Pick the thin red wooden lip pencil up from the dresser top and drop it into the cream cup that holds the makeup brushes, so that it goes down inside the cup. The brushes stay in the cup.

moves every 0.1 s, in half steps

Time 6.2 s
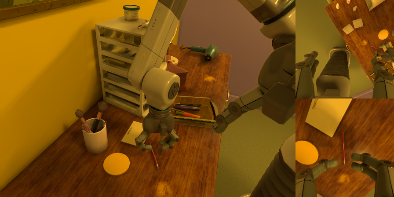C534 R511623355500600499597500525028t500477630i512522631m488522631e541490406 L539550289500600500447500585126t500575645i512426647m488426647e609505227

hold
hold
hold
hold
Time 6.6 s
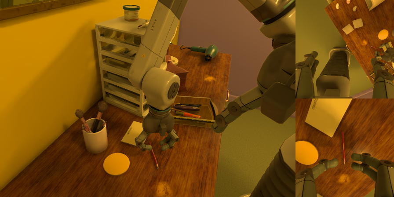C534 R511623355500600499597500525028t500477630i512522631m488522631e541489405 L539550289500600500447500585126t500575645i512426647m488426647e609505227

R497502520t500503500i500496500m500496500e497514517
R492510538503498501500t500504500i500495500m500495500e498526539
R490524546e492540547
R491534536t500500499i500499499m500499499e486548539
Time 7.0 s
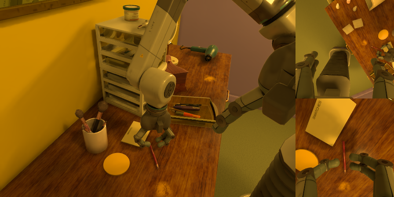C534 R509627362500600500597500526020t500480630i512517631m488517631e541493412 L539550289500600500447500585126t500575645i512426647m488426647e609505227

R494538523t500504497i500496498m500496498
R498536510t500499500i500499500m500499500
R501528502t500502499i500497499m500497499
R504520500t500500501i500501501m500501501
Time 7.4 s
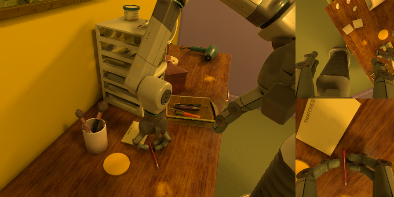C534 R509634364500600500597500525016t500482628i512515630m488515630e538499413 L539550289500600500447500585126t500575645i512426647m488426647e609505227

hold
Rt500500501
R503498501i500502501m500502501
hold
Rt500503501i500498501m500498501
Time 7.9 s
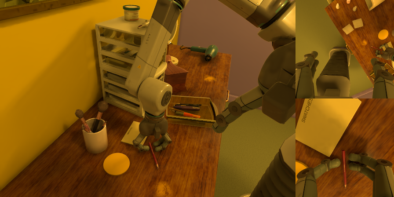C534 R509635364500600500597500526017t500482629i512516630m488516630e537500412 L539550289500600500447500585126t500575645i512426647m488426647e609505227

Rt500505500i500496500m500496500
Ri500495500m500495500
Rt500504500i500495500m500495500
Rt500503500i500495500m500496500
